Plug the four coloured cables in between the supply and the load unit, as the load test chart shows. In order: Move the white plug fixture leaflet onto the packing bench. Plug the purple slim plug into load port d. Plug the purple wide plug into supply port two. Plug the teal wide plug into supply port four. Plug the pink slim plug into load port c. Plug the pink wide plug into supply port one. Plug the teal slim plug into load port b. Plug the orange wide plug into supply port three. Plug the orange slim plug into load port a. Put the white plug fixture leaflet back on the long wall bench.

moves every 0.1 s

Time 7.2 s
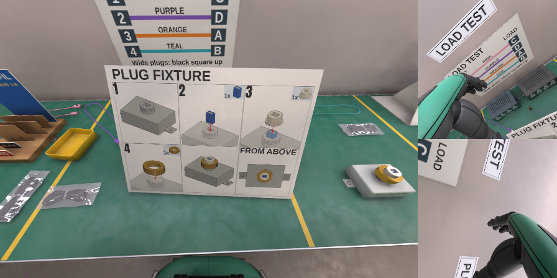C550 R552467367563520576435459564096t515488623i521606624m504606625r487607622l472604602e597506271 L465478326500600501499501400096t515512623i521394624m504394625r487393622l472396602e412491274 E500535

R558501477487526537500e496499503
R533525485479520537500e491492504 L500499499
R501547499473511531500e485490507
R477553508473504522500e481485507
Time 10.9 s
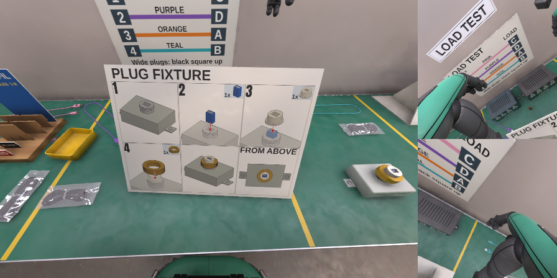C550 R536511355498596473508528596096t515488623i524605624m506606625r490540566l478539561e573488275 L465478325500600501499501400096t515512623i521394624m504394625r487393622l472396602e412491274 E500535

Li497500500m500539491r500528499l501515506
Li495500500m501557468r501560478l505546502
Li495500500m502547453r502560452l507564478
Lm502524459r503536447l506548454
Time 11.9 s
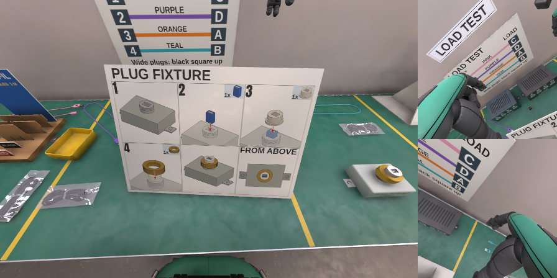C550 R536511355498596472508528596096t515488623i524605624m506606625r490540566l479539559e573488275 L465478325500600501499501400072t515512623i515395624m506456575r490460566l479461561e412491274 E500535

hold
Ll500500499 B496504501
B488510502
B479518503
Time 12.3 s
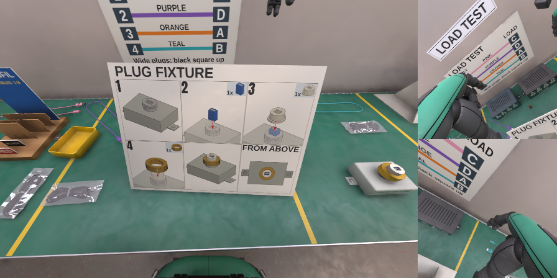C550 R536512355497596472508528596096t515488623i524606624m506606625r490540566l479539559e573488275 L465478326500600500499500400072t515512623i515395624m506456575r490460566l479461560e412491274 E500535

B472525504
B466531505
B461535506
B459536506
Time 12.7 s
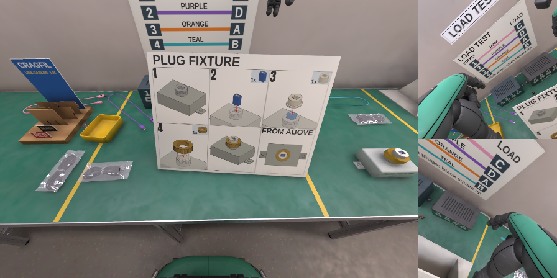C550 R536511355498596472508528596096t515488623i524606624m506606625r490540566l479539559e575488277 L465478325500600501499501400072t515512623i515395624m506456575r490460566l479461560e414491276 E500535

B460536506
B463533506
B468529505
B474523504
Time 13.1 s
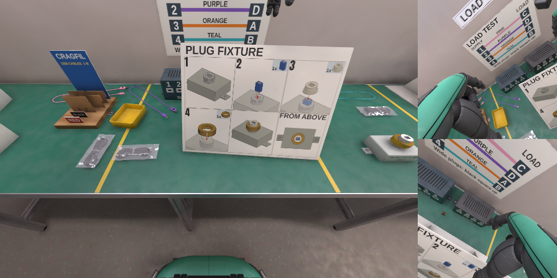C549 R536511355498596473508527596096t515488623i524606624m506606625r490540566l479539559e575488277 L465478325500600501499501400072t515512623i515395624m506456575r490460566l479461560e414492276 E500535

B482516503
B491508501
hold
hold
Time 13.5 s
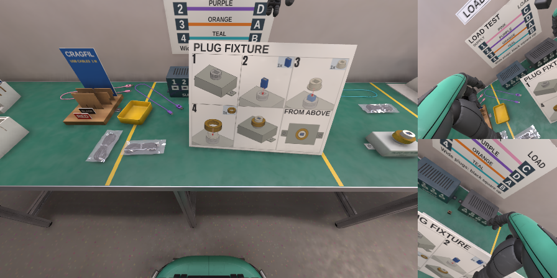C550 R536511355498596473508527596096t515488623i524606624m506606625r490540566l479539559e573488275 L465478325500600501499501400072t515512623i515395624m506456575r490460566l479461560e412492274 E500535

hold
hold
hold
hold
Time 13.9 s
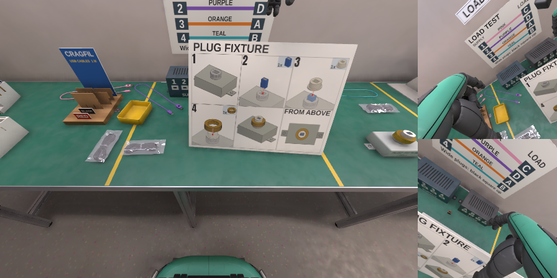C550 R536511355498596473508527596096t515488623i524606624m506606625r490540566l479539559e573488275 L465478325500600501499501400072t515512623i515395624m506456575r490460566l479461560e412491274 E500535

hold
hold
hold
hold
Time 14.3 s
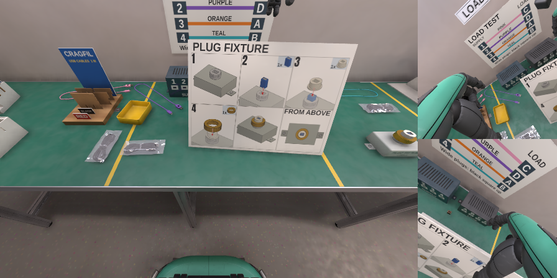C550 R536511355498596472508528596096t515488623i524606624m506606625r490540566l479539559e573488275 L465478325500600501499501400072t515512623i515395624m506456575r490460566l479461560e412491274 E500535

hold
hold
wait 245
R500501499i500498501m500499500 Li500502501
R500508497t500506501i500491501m500494500 Lt500494502i500512502
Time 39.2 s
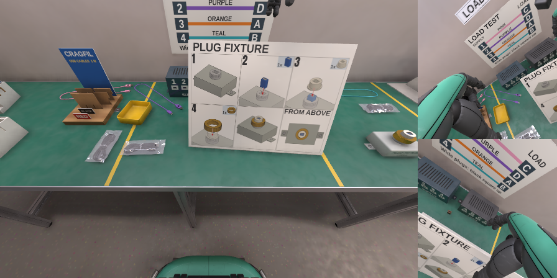C550 R536512355498596473508528596096t515488623i524605625m506606625r490540566l479539559e573488275 L465478325500600501499501400071t515512623i515395624m506456575r490460566l479461560e412491274 E500535

R500516495t500511501i500485501m500488500 Lt500489501i500517499
R501525493t500511501m500488500 Lt500489501i500514497
R501531492t500512500i500490499m500488500 Lt500489499i500510490
R500530491t500513500i500490500m500488500 Lt500491496i501510484
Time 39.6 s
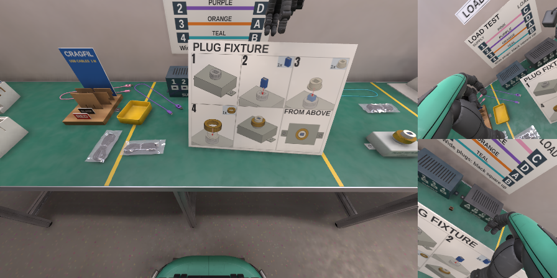C550 R536523352498596473508527596073t515502624i524588625m506591625r490540566l479539559e580491274 L465478325500600501499501400047t515498624i515415619m506456575r490460566l479461560e412491274 E500535

R499526492t500512500i500495500m500488500e515505495 Lt500489490i501511486
R499524492t500506500i500495500m500495500e512504496 Lt500488484i501510492
R499523493t500501500i500499500m501500500e511506497 Lt500490486i501510498
R500519494t500509500i500494500m500496500r500500499l500500499e509505498 Lt501489491i501510500
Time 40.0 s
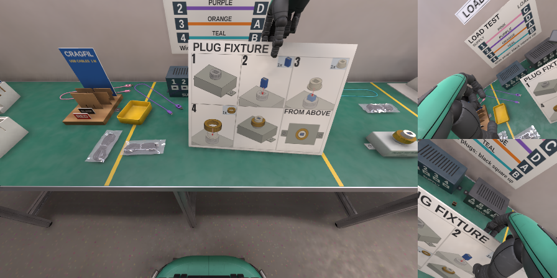C550 R535533349498596473508527596058t515510624i524582625m506584625r490540566l479539559e586493272 L465478325500600501499501400026t516484608i517429608m506456575r490460566l479461560e412491274 E500535

R500514496t500501500i500499500m500498500r500500499l500500501 Lt501490497i500505500
R500506498t500507500i500496500m500496500l500500499 Lt501490499i500504500
R500505498t500497500i500502500m500501500r500500501l500500501 Lt500500499i500503499m500500499
R500505498t500498500i500501500m500501500 Lt501494497i502510495m500500497r500499498l500499498
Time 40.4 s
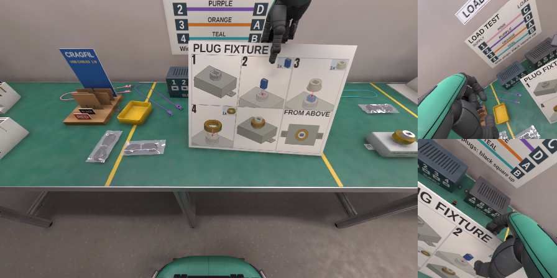C550 R535535349498596473508527596051t515515624i524580625m506581625r490541565l479539559e587494272 L465479326500600501499501400015t517476606i517435607m506456574r490460566l479461560e412492274 E500535

Rm500501500 Lt500502500i500501500m500500499r500499500l500500499
Rr500499502 Lt501498500m500500501r500500501
Rt500503500i500497500m500497500 Lt500500501i499498502r500500501
Rt500505500i500495500m500495500r500500501 Lt501490497i502508496m500500499r500500498l501500499
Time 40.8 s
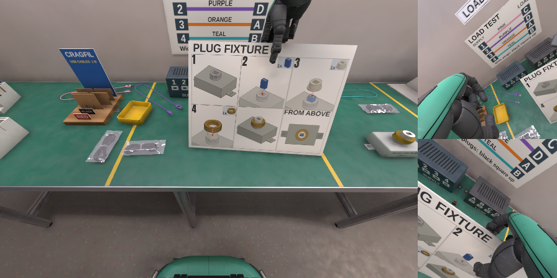C550 R536535349498596474508526596051t515514624i524580625m506580625r490540565l479539560e587494272 L465478326500600501499501400012t517474606i518436607m506457574r490460566l478461559e412492274 E500535

Rt500505500i500495500m500495500 Lt500499500i500499500m499500500r500501500l501500501
Rt500504500i500495500m500495500 Lt500500501m500500501r500500501
Rt500504500i500495500m500495500 Lt500503502m500500501r500500501l500500501
Rt500504500i500495500m500495500
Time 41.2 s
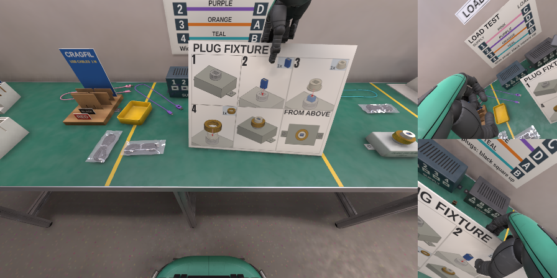C550 R535535349498596474508526596039t515519624i524573625m506574625r490540565l479539560e587494272 L465478326500600501499501400011t518472607i518435607m506457574r490460566l479461560e412492274 E500535

Rt500504500i500495500m500495500
Rt500504500i500495500m500495500
Rt500504500i500495500m500495500
Rt500504500i500495500m500495500
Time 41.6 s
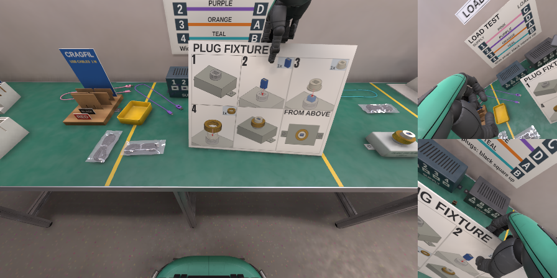C550 R535535349498596474508526596029t515524625i524567625m506568625r490540565l479539560e587494272 L465478326500600501499501400011t518472607i518435607m506457574r490460566l479461560e412492274 E500535

Rt500505500i500495500m500495500
Rt500505500i500495500m500495500
Rt500505500i500495500m500495500
Rt500505500i500495500m500495500
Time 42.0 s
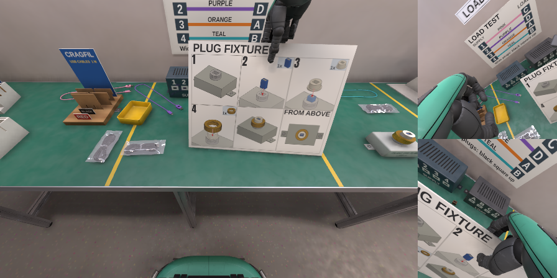C550 R535535349498596474508526596017t516529625i524561626m506562626r490540565l479539560e587494272 L465478325500600501499501400011t518472607i518435607m506457574r490460566l479461560e412492274 E500535

Rt500505500i500495500m500495500
Rt499505500i500499500m500499500
Rt499505500
Rt500505500i500501499
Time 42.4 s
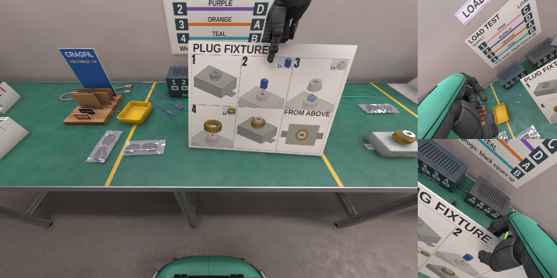C550 R535535349498596474508526596011t515535625i524561626m506561626r490540564l479539560e587494272 L465478325500600501499501400011t518472607i518435607m506457574r490460566l479461560e412492274 E500535

Rt500505500
Rt500505500
Rt500505500
Rt500504499i499498500m500497499
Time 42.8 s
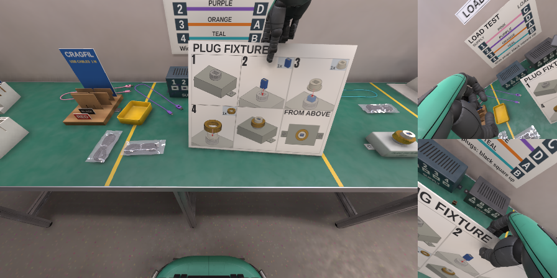C550 R535535349498596474508526596005t515541625i524561625m506561626r490540564l479539560e587494272 L465478325500600501499501400011t518472607i518435607m506457574r490460566l479461560e412492274 E500535

Rt502516493i498492498m500490496r500500499l500500498
Rt504529484i497484494m499483492r500500498
R500504498t506536476i497479491m499479488r500500497l501500497
R500502496i497481491r500500497
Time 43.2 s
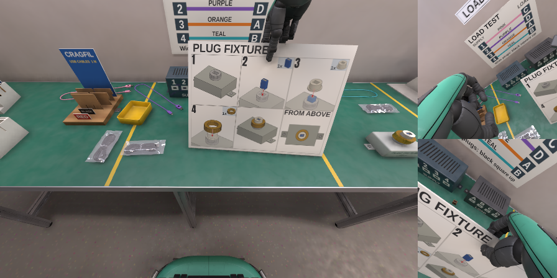C550 R535535349498596473508527596000t516546622i524557625m505557625r490541562l479539557e587494272 L465478325500600501499501400011t518472607i518435607m506457574r490460566l479461560e412492274 E500535

R499500492t506535477i496481491m499480488r500500497l501501497
R499496487
R499492483i499480491r500500497l500500498
R498488481i503480491l500500498
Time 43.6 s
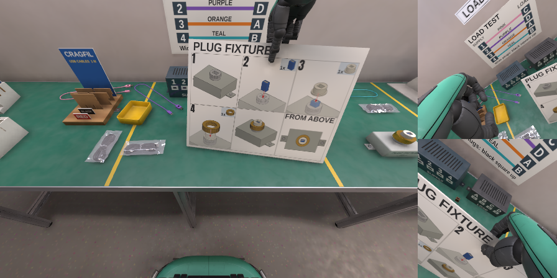C550 R535533343498596473508527596000t515546622i516558624m506557625r490541559l479540555e590494269 L465478325500600501499501400011t518472607i518435607m506457574r490460566l479461560e412492273 E500535

R498486479
R498483480t505535477r499501498l500501498
R498479484e502491491
R499472490e496488493
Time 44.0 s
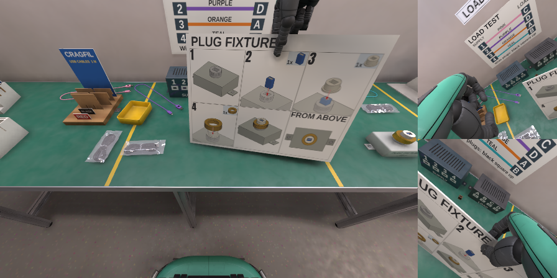C550 R534527336497596473508527596000t516546622i517558624m506557624r490541557l478541553e592491266 L465478325500600501499501400011t518472607i518435607m506457574r490460566l479461560e412492274 E500535

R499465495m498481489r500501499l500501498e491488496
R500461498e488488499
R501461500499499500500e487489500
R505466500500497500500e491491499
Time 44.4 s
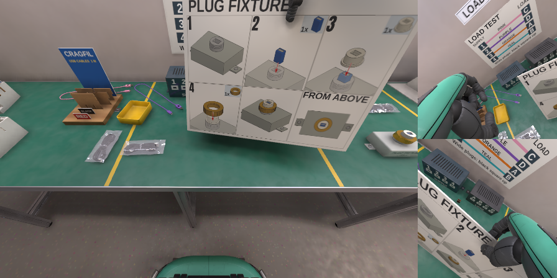C550 R535510335498596473507528596000t516546622i517558624m506557624r490542556l478542551e588486264 L465478325500600501499501400011t518472607i518435607m506457574r490460566l479461560e412491273 E500535

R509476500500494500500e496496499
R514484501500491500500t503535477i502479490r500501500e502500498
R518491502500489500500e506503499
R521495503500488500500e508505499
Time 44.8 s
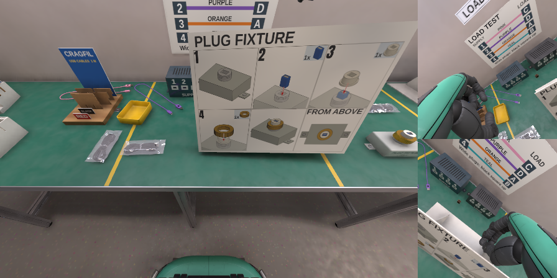C550 R541504335501596473495527596000t516552620i524554624m507553623r490543556l478542551e589486264 L465478325500600501499501400011t518472607i518435607m506457574r490460566l479461560e412491274 E500535

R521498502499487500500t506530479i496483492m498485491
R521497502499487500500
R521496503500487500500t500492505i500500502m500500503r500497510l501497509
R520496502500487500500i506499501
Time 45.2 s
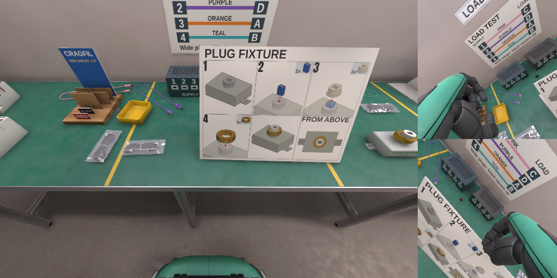C550 R550503337507596473476528593000t515550622i520558626m505554624r490541561l479539555e592488263 L465478325500600501499501400011t518472607i518435607m506457574r490460566l479461560e412491274 E500535

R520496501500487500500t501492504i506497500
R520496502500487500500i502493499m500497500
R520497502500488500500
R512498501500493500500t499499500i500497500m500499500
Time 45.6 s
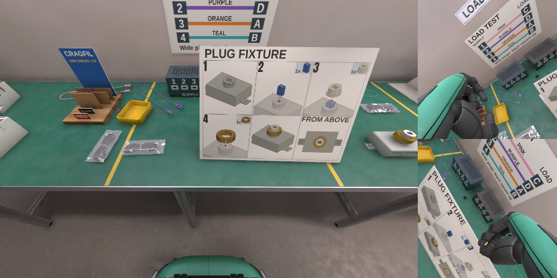C550 R558502337511596475460528588000t516543624i525553626m506551626r490540566l479539560e594490264 L465478325500600501499501400011t518472607i518435607m506457574r490460566l479461560e412491274 E500535

R504499500t500504499i499499499m500498499r500500499l500501499
Rr500500497l500501498
Ri499499499r500500498l501500498
Rt499497500i500503500m500504500
